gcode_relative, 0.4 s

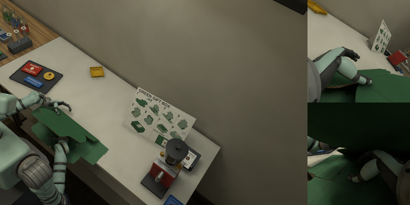R 366 48 873, 7 85 -52, 99 0 12, 49, tips 17 12 105, 18 72 105, 7 74 105. L 457 87 925, -19 -97 -15, -96 16 21, 69, tips 15 3 104, 17 -78 105, 3 -79 105. Base. Camera -137 -732 2316, 59 24 -77, 57 -80 19

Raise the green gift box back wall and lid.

T1 G91 G1 X0.0 Y0.0 Z0.0 A0.0 B0.0 C0.0 S55.2
T1 M100 (thumb) 0.0 -1.1 0.0
T1 M100 (index) 0.1 1.1 0.0
T2 G91 G1 X52.0 Y-0.5 Z16.3 A-3.5 B0.6 C-0.1 S69.6
T2 M100 (thumb) -1.4 -2.0 0.4
